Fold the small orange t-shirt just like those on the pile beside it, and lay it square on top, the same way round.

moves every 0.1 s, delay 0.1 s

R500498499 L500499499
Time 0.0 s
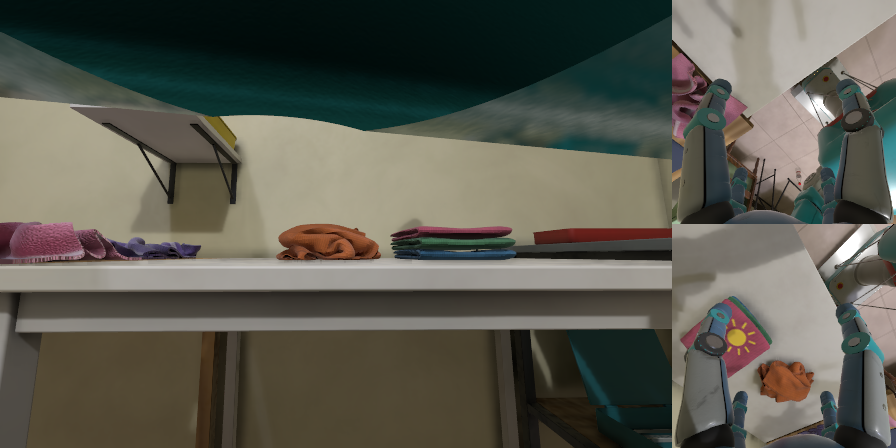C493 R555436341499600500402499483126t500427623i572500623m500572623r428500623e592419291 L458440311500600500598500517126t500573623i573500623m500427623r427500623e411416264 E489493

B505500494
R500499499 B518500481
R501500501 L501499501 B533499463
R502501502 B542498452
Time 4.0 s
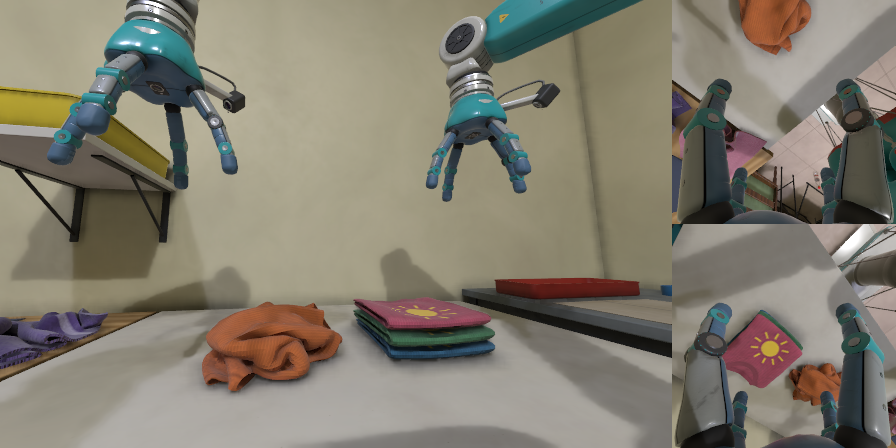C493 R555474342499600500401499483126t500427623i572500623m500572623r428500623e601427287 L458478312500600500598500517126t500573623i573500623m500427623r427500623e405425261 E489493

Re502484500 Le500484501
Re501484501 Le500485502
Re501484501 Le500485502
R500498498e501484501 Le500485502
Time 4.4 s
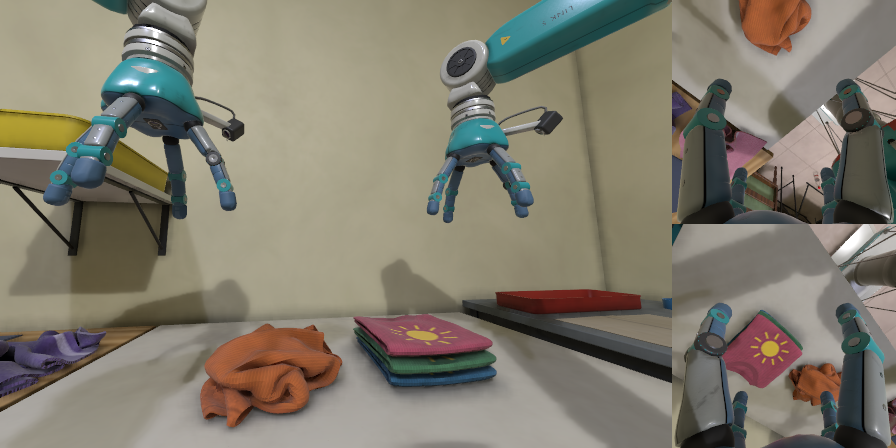C493 R555483342499600500401499483126t500427623i572500623m500572623r428500623e602429287 L458487312500600500599500517126t500573623i573500623m500427623r427500623e405427262 E489493

Re501484501 Le500485502
Re500484502 Le501485503
Re500484502 L500498499e501485503
Re500484502 Le501485503
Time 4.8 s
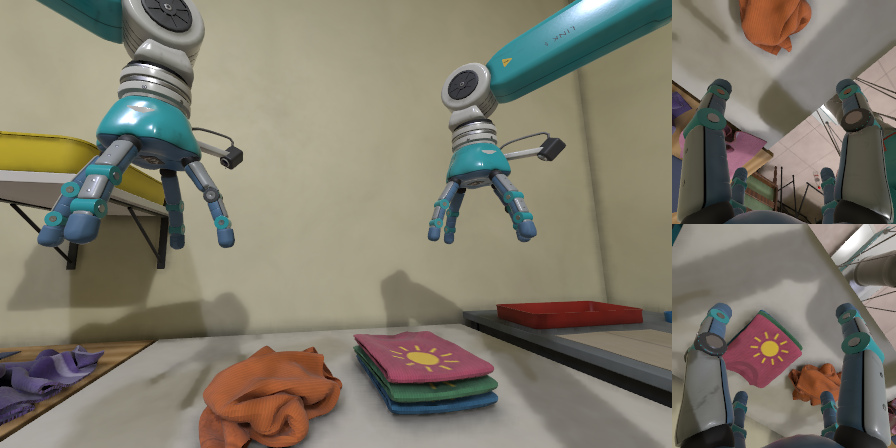C493 R554492342499600500401499483126t500427623i572500623m500572623r428500623e602432288 L458497312501600500599499517126t500573623i573500623m500427623r427500623e405430263 E489493

R501498499500499500500e500485503 Le501486504
Re500485503 Le501486504
Re499485503 Le502486504
Re499485503 Le502487504
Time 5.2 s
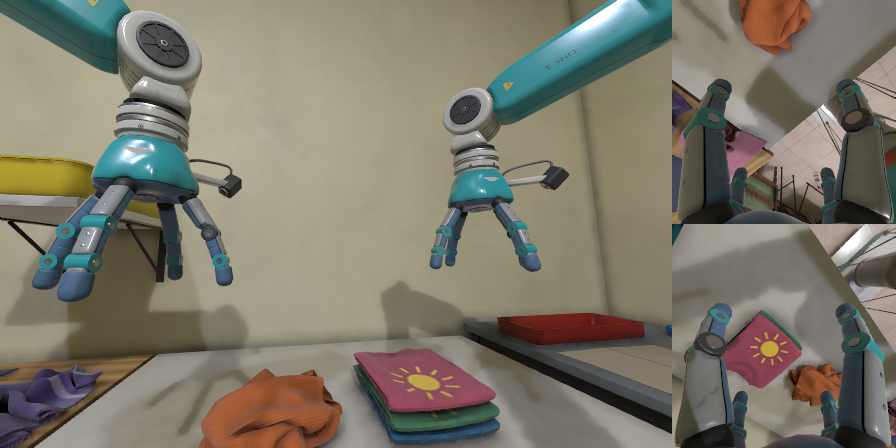C493 R555502342499600500402499482126t500427623i572500623m500572623r428500623e602434289 L458506312501600500598499517126t500573623i573500623m500427623r427500623e406433265 E489493

Re499488503 L500498499e502489504
Re500490502 Le501491503
Re500491502 Le501492503
Re499492502 Le501493503
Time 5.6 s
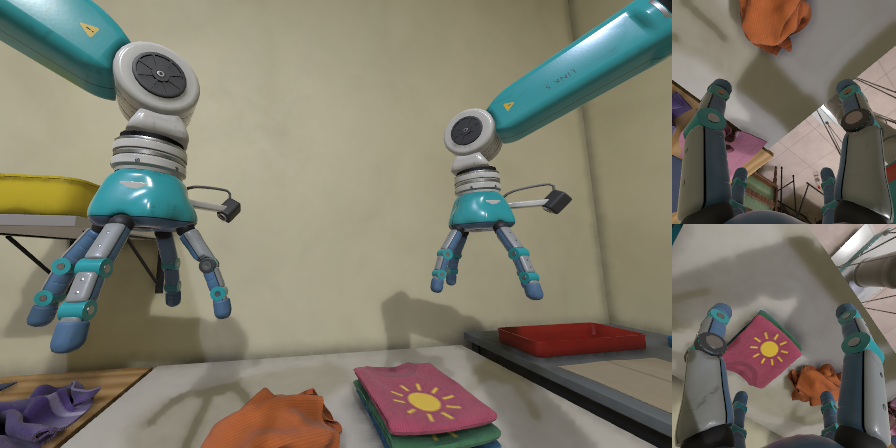C493 R555509342499600500402499482126t500427623i572500623m500572623r428500623e601436290 L458513312501600500599499517126t500573623i573500623m500427623r427500623e406435267 E489493

R500498498e499493501 Le501494502
Re500494501 Le501495502
L500497499
Re500496501 Le501497501
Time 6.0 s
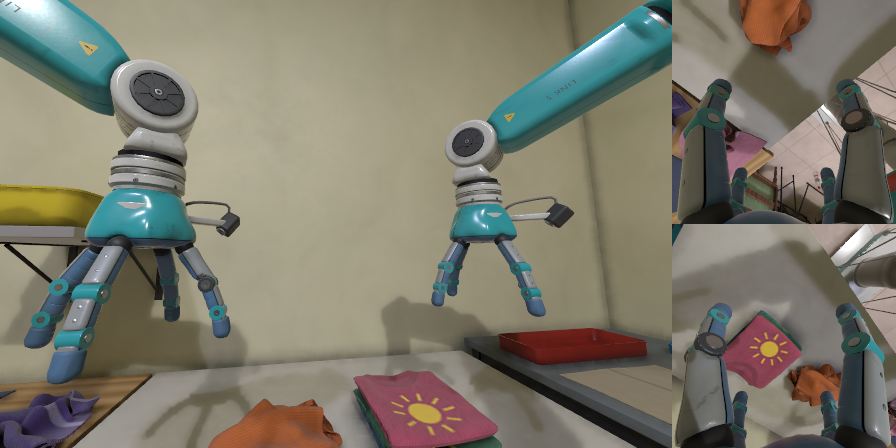C493 R555513342500600500402499482126t500427623i572500623m500572623r428500623e601437291 L458517312501600500598499517126t500573623i573500623m500427623r427500623e407436268 E489493

R500497499
hold
R500499499
hold
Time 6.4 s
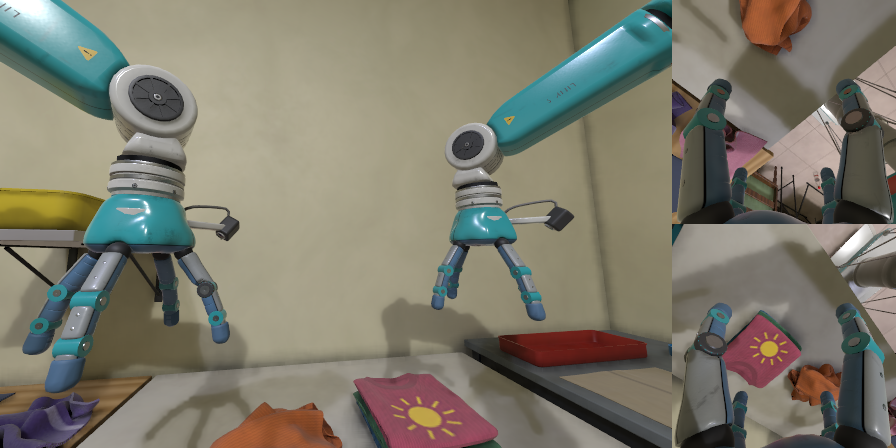C493 R554514342500600500402500482126t500427623i572500623m500572623r428500623e601437292 L458518312501600500598499517126t500573623i573500623m500427623r427500623e407436268 E489493

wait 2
E503508
E512532
E525565
E537595
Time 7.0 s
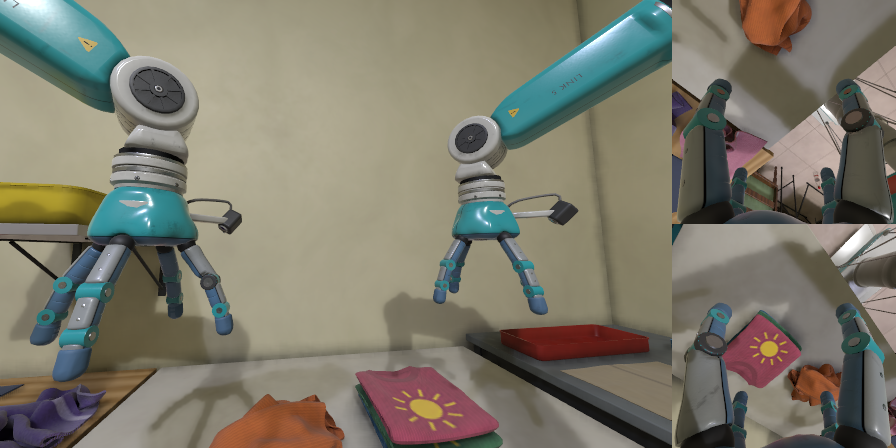C495 R556513341500600500401499484126t500427623i572500623m500572623r428500623e601436290 L459517313501600500599499516126t500573623i573500623m500427623r427500623e407436269 E490495

E544612
E544611
E536590
E522556
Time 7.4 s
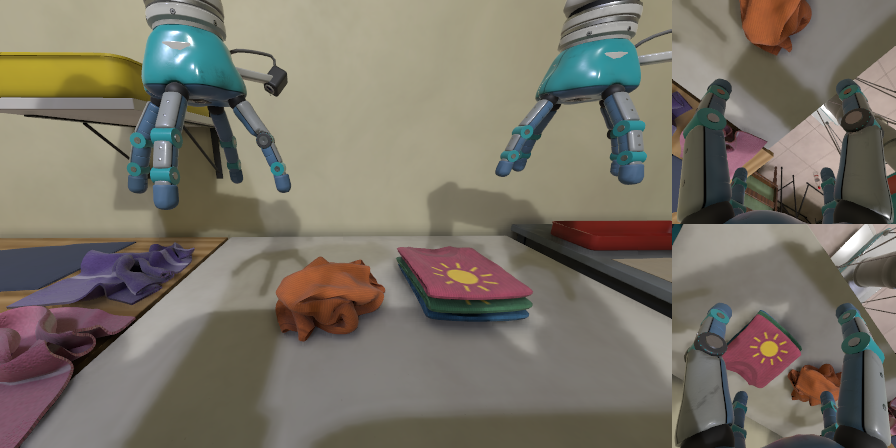C520 R575504328499600500400499501126t500427623i572500623m500572623r428500623e610427270 L474508317501600500600499498126t500573623i573500623m500427623r427500623e416427284 E500520

R500498499
hold
hold
hold
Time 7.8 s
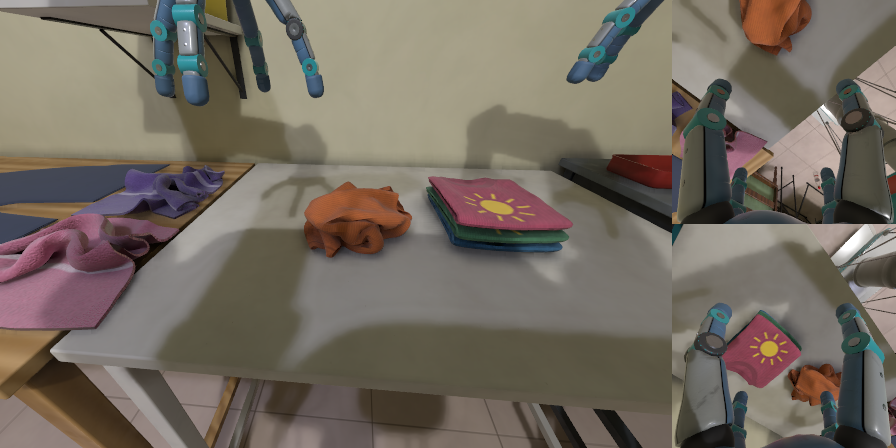C531 R582500323499600500400499509126t500427623i572500623m500572623r428500623e613423262 L481504320501600500600499491126t500573623i573500623m500427623r427500623e420423291 E505531

hold
hold
B501500500
B510500500
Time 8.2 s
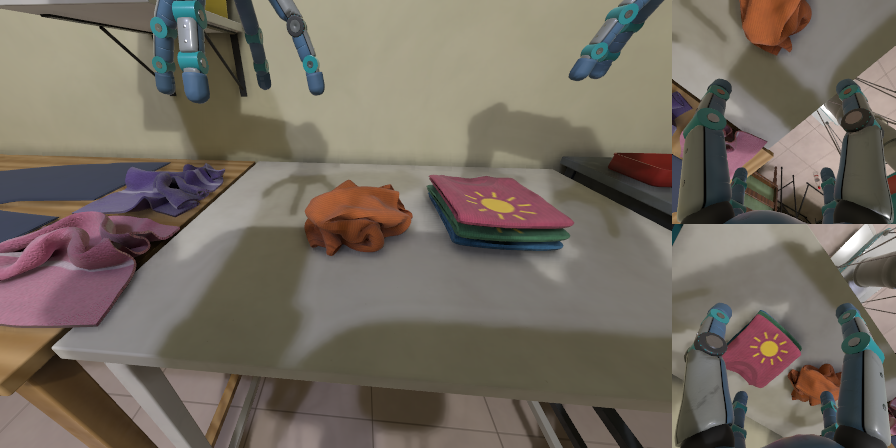C531 R582500323499600500400499509126t500427623i572500623m500572623r428500623e613423262 L481504320501600500600499490126t500573623i573500623m500427623r427500623e420422291 E505531

B524500500
B537500500
B543500500
B540500500
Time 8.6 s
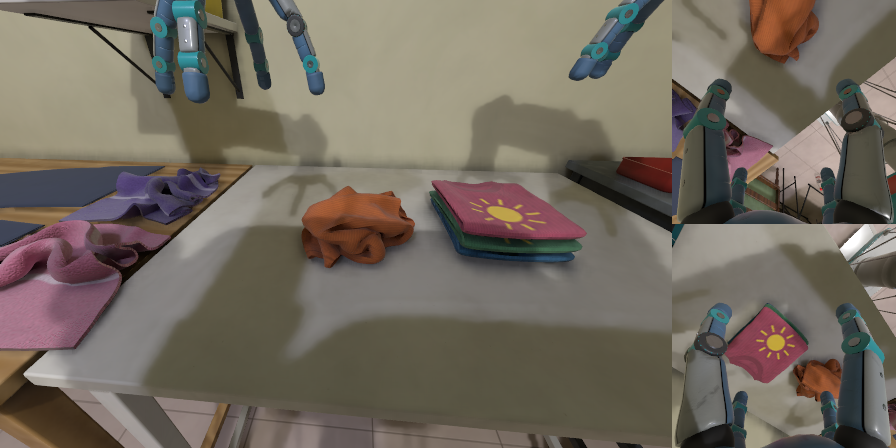C531 R582500323499600500400499509126t500427623i572500623m500572623r428500623e613423262 L481504320501600500600499490126t500573623i573500623m500427623r427500623e420422291 E505531

B530500501
B515500502
hold
hold
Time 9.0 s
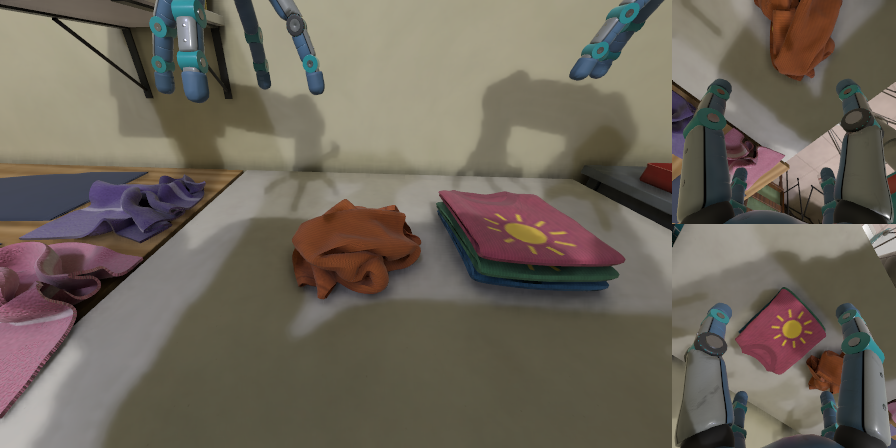C532 R582500323499600500400499509126t500427623i572500623m500572623r428500623e613423261 L481504320501600499600499490126t500573623i573500623m500427623r427500623e420422290 E505531

hold
hold
hold
hold
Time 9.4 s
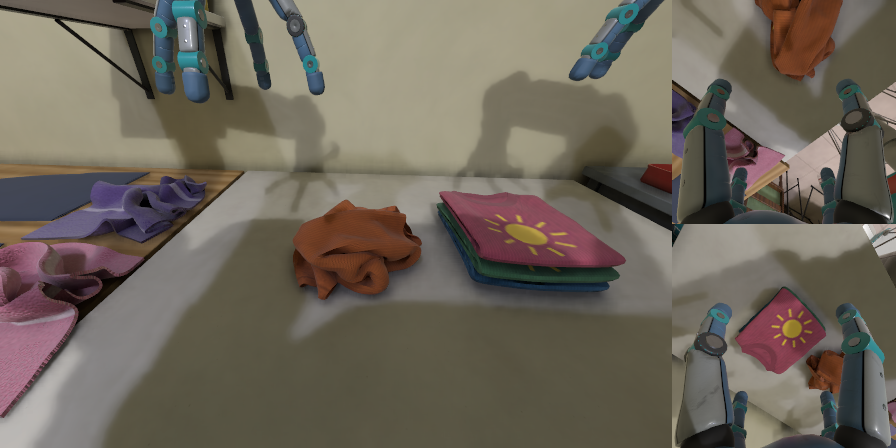C531 R582500323499600500400499509126t500427623i572500623m500572623r428500623e613423261 L481504320501600500600499490126t500573623i573500623m500427623r427500623e420422290 E505531

hold
hold
hold
R496499500501496500500t500507500i493500500m500493500r507500500 L500500499500497500500t500492500i492500500m500508500r508500500
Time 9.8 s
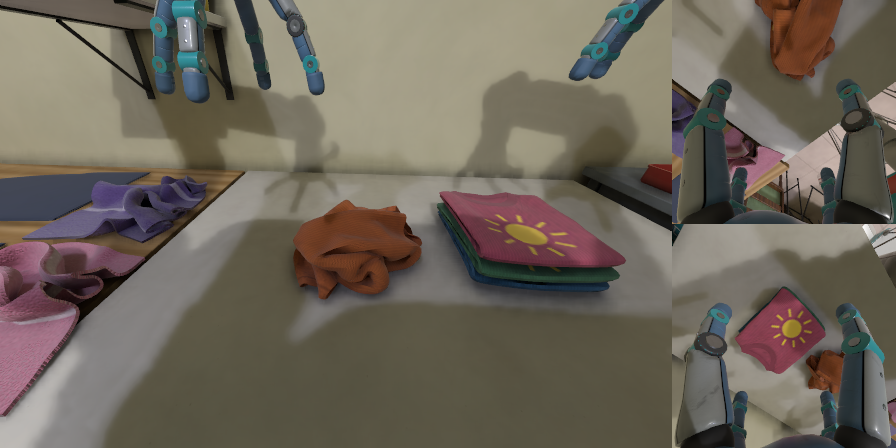C531 R582500323499600500400499509126t500427623i572500623m500572623r428500623e613423262 L481504320501600500600499490126t500573623i573500623m500427623r427500623e420422291 E505531

R493499501501492499500t500512500i488500500m500488500r512500500 L500502498500493500500t500488500i488500500m500512500r512500500
R491500502501490499500t500511500i489500500m500489500r511500500 L500503497500492499500t500489500i489500500m500511500r511500500
R491501502501490499500t500509499i490500499m500490499r510500499 L500503498500491499500t500491499i489500499m500511499r511500499
R491501502502489499500t500506500i490500500m500490500r510500500 L500503498499491500500t500494500i489500500m500511500r511500500
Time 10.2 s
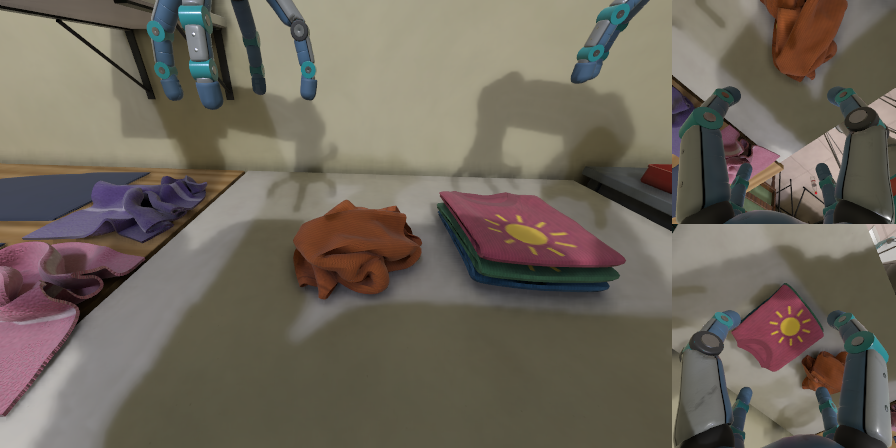C531 R580500324500600501400500499110t500438624i562500624m500562624r438500624e612423263 L481505319501600500600499498110t500562623i562500624m500438624r438500624e420422291 E505531

R490500502502489499500t500505500i489500500m500489500r511500500 L501503497499490500500t500495500i489500500m500511500r511500500
R489500502502488499500t500505500i488500500m500488500r512500500 L501504498500489499500t500495500i488500500m500512500r512500500
R488501503502487499500t500506500i489500500m500489500r511500500 L501505498500489499500t500494500i488500500m500512500r512500500
R488502503502487499500t500508500i490500500m500490500r510500500 L500505497500489499500t500492500i494500500m500506500r506500500
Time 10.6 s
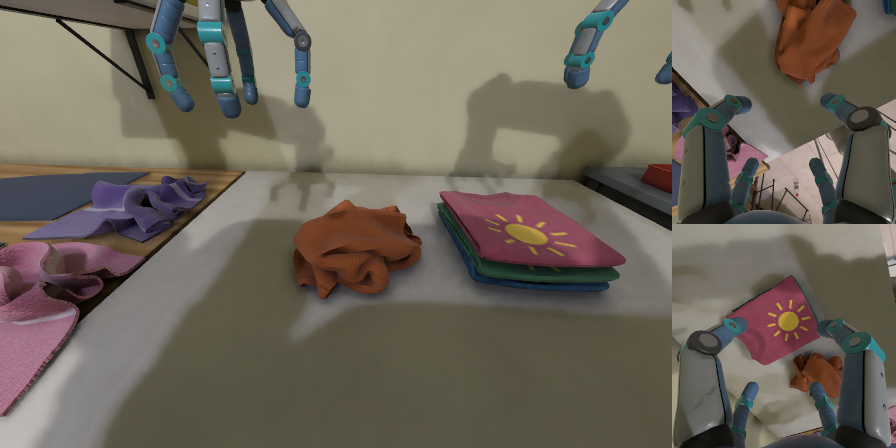C531 R575501325502600504402502482091t500445623i550500623m500550623r450500623e610424265 L481507319502600499599498514091t500555623i549500623m500451623r451500623e421422291 E505531

R488502504502486499500t500508500i495500500m500495500r505500500 L500505497500489499500t500491500i495500500m500505500r505500500
R488502504502485499500t500509500i496500500m500496500r504500500 L501504498499488500500t500491500i496500500m500503500r503500500
R487502504502485499500t500505500i499500500m500499500r501500500 L501505497499487500500t500499500i499500500m500501500r501500500
R486503505502484498500t500506499i485500497m500485497r515500497 L501506497500487499500t500493499i485500497m500516497r516500497
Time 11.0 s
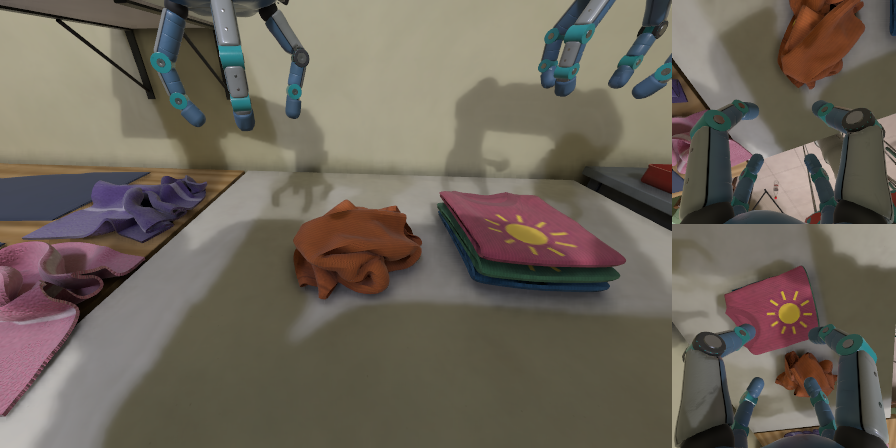C531 R570503327502600507408505462073t500455623i541500623m500541623r459500623e608425268 L482510318503600498595497531073t500545623i542500623m500458623r458500623e422422291 E505531

R486504505502484498500t500503500i499500500m500499500r501500500 L500505497500486499500t500497500i499500500m500502500r502500500e505497498
R485504505502484499500t500509499i490500498m500490498r510500498 L500505497499486499500t500491499i490500498m500510498r510500498e506497499
R486504505503483499500t500501500i506500501m500506501r494500501 L501505497499486499500t500499500i506500501m500494501r494500501
R485504505503482499500 L501506497499485499500
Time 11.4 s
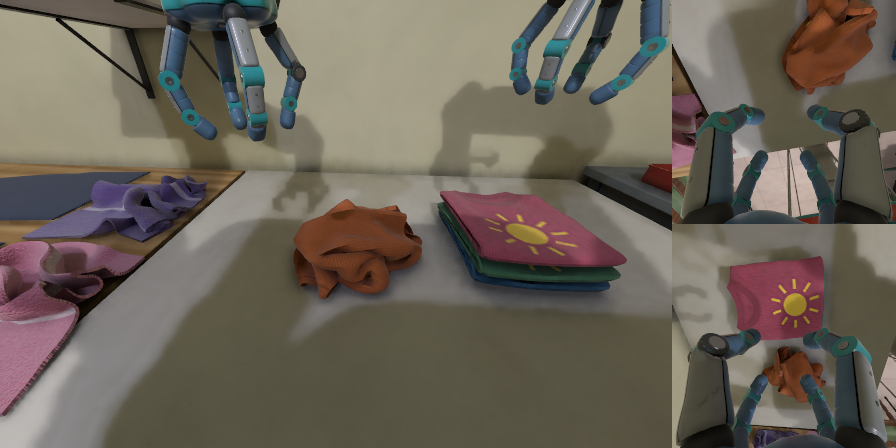C531 R564505330503599510420508441060t500461623i535500623m500535623r465500623e604426271 L482513317505600498586497550060t500539623i535500622m500465622r465500622e424421290 E505531

R485505506502483499500 L501507497500485499500i506500501
R485505507502482498500 L501507497500485499500
R485505506503482498500 L501506497499485499500
R485506506503482499500 L500506497499484499500
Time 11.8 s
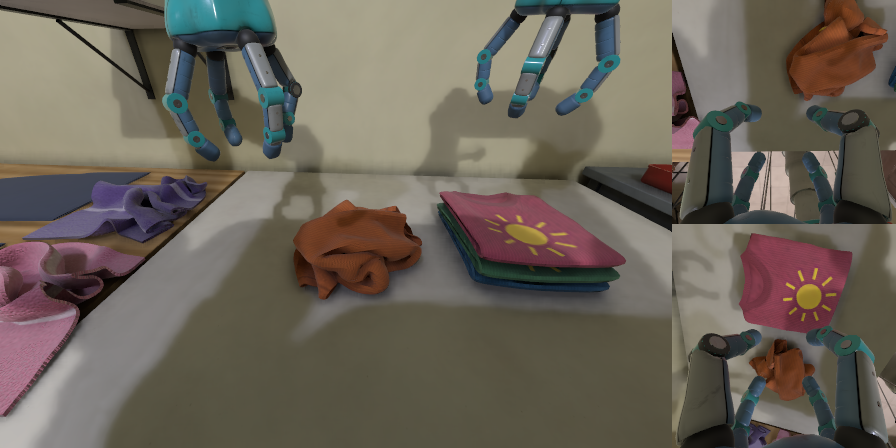C531 R557508333502599515439513422065t500461623i539500623m500539623r461500623e601429275 L482517316507600498573496569065t500539623i539500623m500461623r461500623e426421291 E505531

R484506507503481499500 L500507497500484499500
R484506507503481498500 L501506497500485499500
R484506507503481498500 L501506497499484499500
R484506507503482499500e490506507 L501507497499484499500
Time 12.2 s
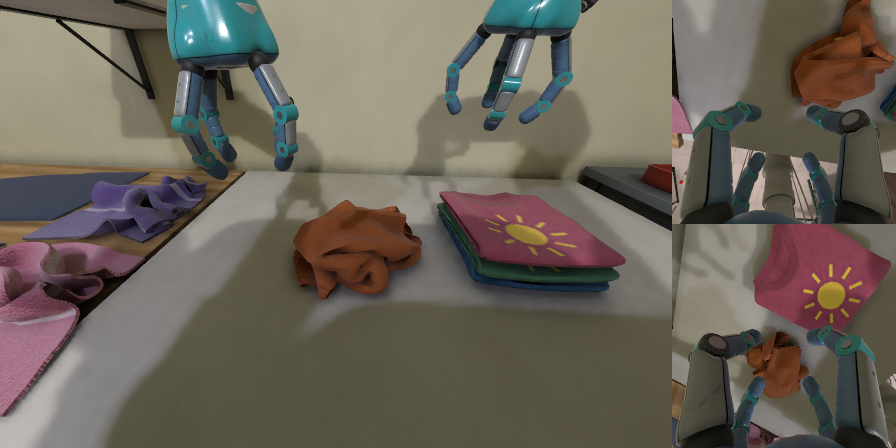C531 R550511337499598519464518408065t500461623i539500623m500539623r461500623e598432279 L483520315509600499554496584065t500539623i539500623m500461623r461500623e428420290 E505531

R485507507503482499500 L501507497499484499500
R485507507503481498500 L501506497499484499500
R485507507502481498500 L501506497500485500500
R485507507502482499500 L501507496500485500500
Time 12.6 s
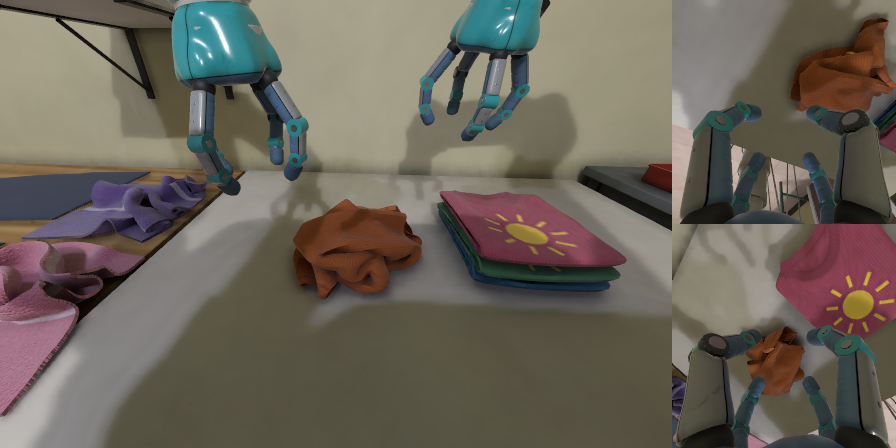C531 R544514341496597522492522403065t500461623i539500623m500539623r461500623e594436282 L483523314510599499531498595065t500539623i539500623m500461623r461500623e431420290 E505531

R485506507503482499500 L501507496499484499500
R485507507503482498500 L501506497499485499500
R485507508503483498500 L500506498500485499500
R485508508503483497500 L501506497500485499500
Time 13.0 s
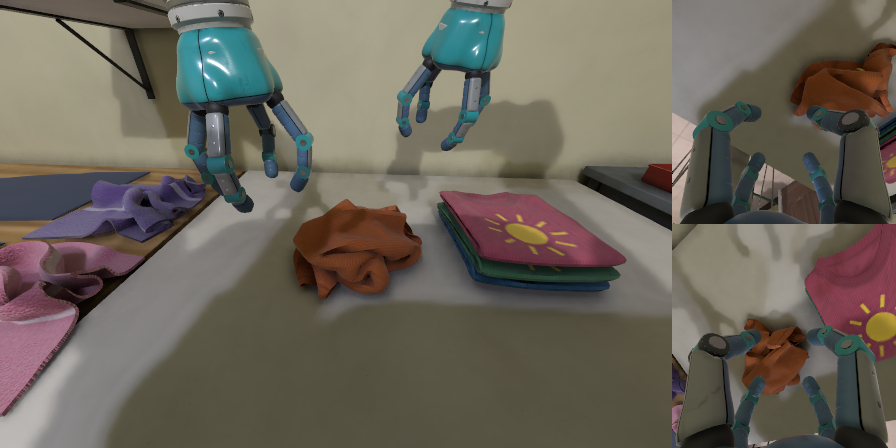C531 R537518345492597524520525405065t500461623i539500623m500539623r461500623e590441286 L484527313511599500508499600065t500539623i539500623m500461623r461500623e436419289 E505531

R486507508504483496500 L501506497499486499500
R486507507504484496500 L500506497499486499500
R486508507503485496500 L500506497500486499500
R487508507503485496500 L501505497500487499500
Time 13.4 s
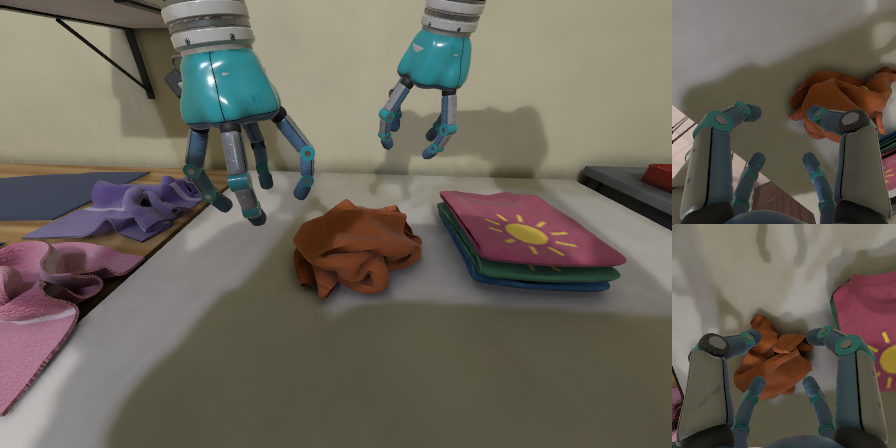C531 R531522349491596526545528415065t500461623i539500623m500539623r461500623e585445289 L484530312512599502486500599065t500539623i539500623m500461623r461500623e440419289 E505531

R488509507503485496500 L501505497499488499500
R488508508503486497500 L501505497499488499500
R488508507503487497500 L501505497500488500500
R490508507503487497500 L501504497500488500500
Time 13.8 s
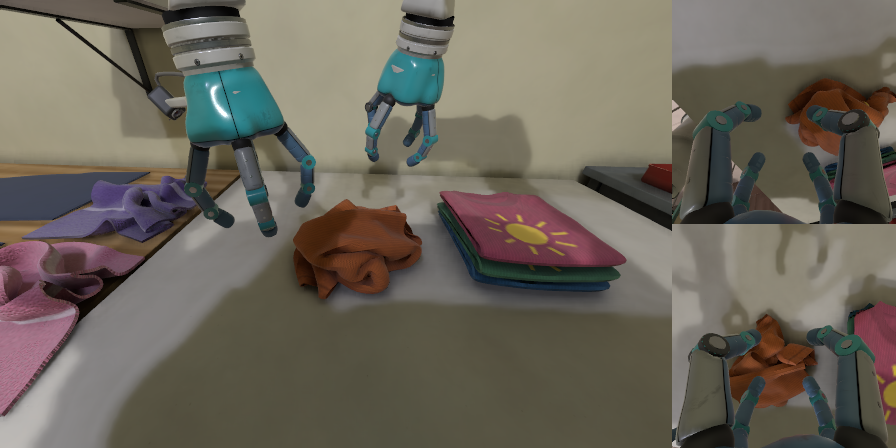C531 R525526352491596528564527428065t500461623i539500623m500539623r461500623e580451291 L484533311513599503467501594065t500539623i539500623m500461623r461500623e445419288 E505531

R490508506503487497500 L501504497499489499500
R490508506503488497500 L500504498499490499500
R490507507503489497500 L500504498500490499500
R491506506503489497500 L501503498500490500500
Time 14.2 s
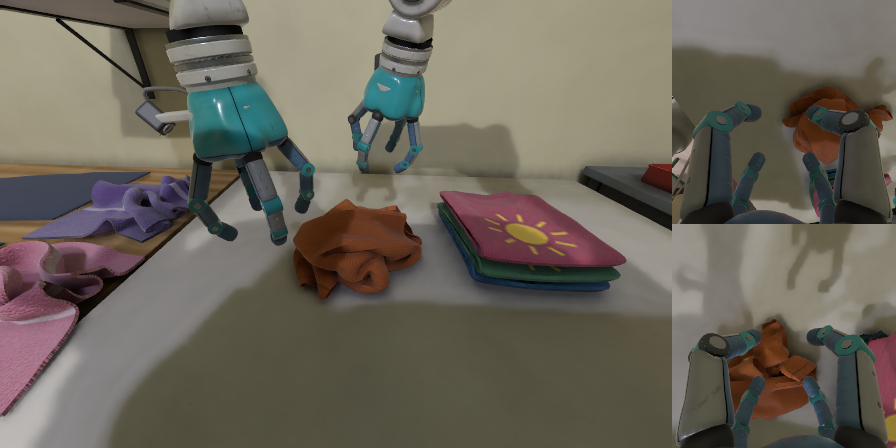C531 R521530356490595530578526443065t500461623i539500623m500539623r461500623e576456293 L485536311513599504451503587065t500539623i539500623m500461623r461500623e449419287 E505531

R492506505502490498500 L501503497500491500500
R492506505502491498500 L500503498500492499500
R493505504502492498500 L500502498500493499500
R495502502 L500501499500496500500
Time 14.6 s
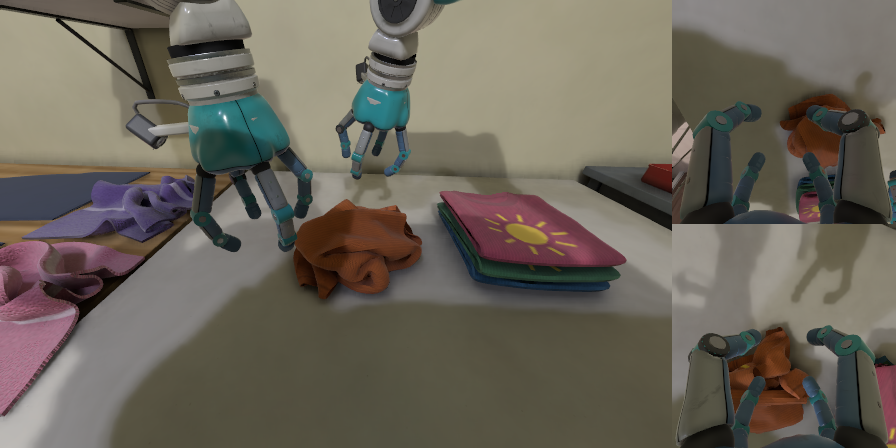C531 R517534359489594531587525457065t500461623i539500623m500539623r461500623e571460293 L485538310513599506439503579065t500539623i539500623m500461623r461500623e452420287 E505531

hold
L500498499
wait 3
R500498499 L500498499
R500497499 L500497498
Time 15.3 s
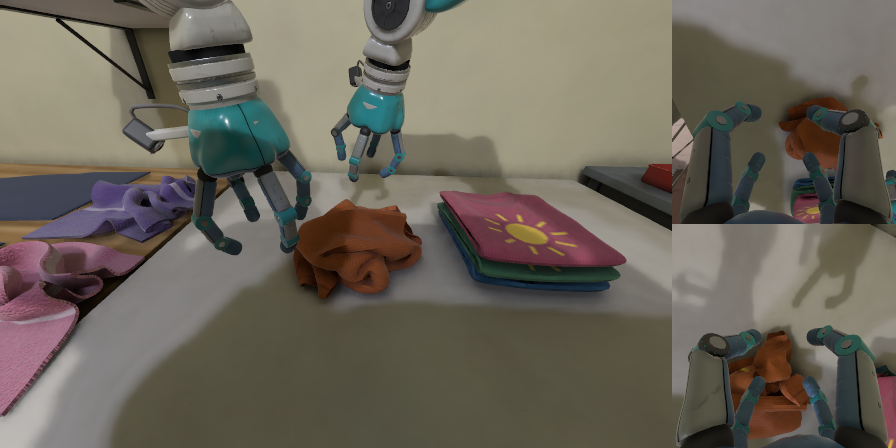C531 R516535360488594532589524461065t500461623i539500623m500539623r461500623e570461294 L485538310513599506437503577065t500539623i539500623m500461623r461500623e453420286 E505531

hold
hold
hold
hold
Le495502503
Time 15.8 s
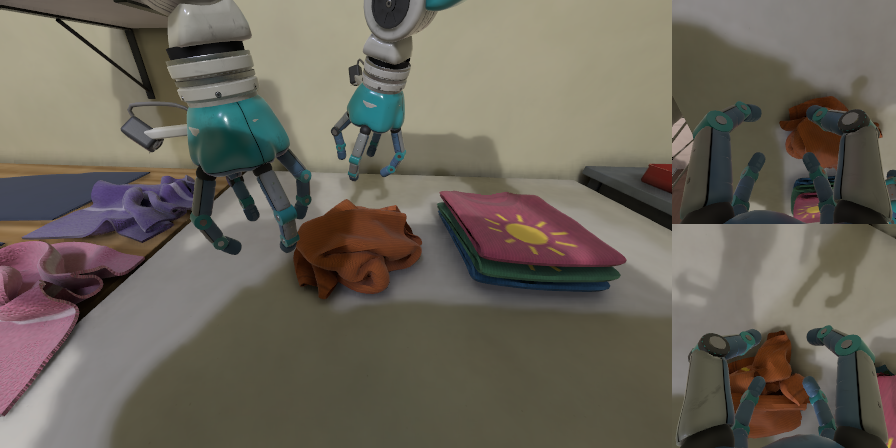C531 R516534360488594532589524461065t500461623i539500623m500539623r461500623e570461294 L485538310513599506437503577065t500539623i539500623m500461623r461500623e453419286 E505531

Le490503506
R500498499 Le487505508
Le485506508
L500499500e483507509
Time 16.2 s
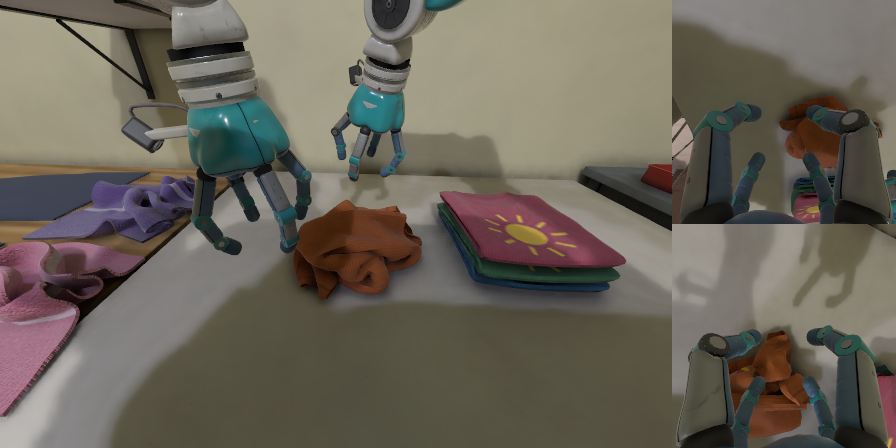C531 R516534360488594532589524461065t500461623i539500623m500539623r461500623e570461294 L485538310513599506437503577065t500539623i539500623m500461623r461500623e450420288 E505531

Le480509510
L500499499e477511511
Le475514512
L499499499e472516512
